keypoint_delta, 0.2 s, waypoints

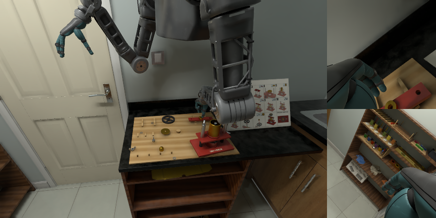R -385 124 695, 0 100 0, -94 0 -35, 96, tips 15 -12 123, 21 106 124, 4 106 125, -13 107 122. L 236 533 825, 0 100 0, 6 0 -100, 44, tips 15 -18 124, 24 -76 125, 6 -77 126, -10 -40 66. Base. Camera 1465, -1 51 86, 100 2 0

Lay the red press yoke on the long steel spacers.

R500500500500500500500500499 L500502503501500497501500506t500500500i499499500r500500500 B500500500
